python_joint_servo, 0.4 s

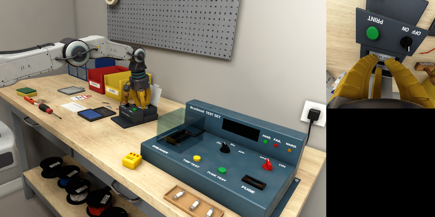R joints 6 71 32 66 -27, 699 -66 59, 19 -2 -98, -36 93 -9, 18. Torso joints 532. Camera -46 -825 463, 71 61 -36, 66 -75 5
arm.servo_j([0.104, 1.241, 0.555, 1.153, -0.480])
arm.gripper.move(0.018)
torso.move(0.532)

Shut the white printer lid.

arm.servo_j([0.104, 1.129, 0.673, 1.144, -0.479])
arm.gripper.move(0.017)
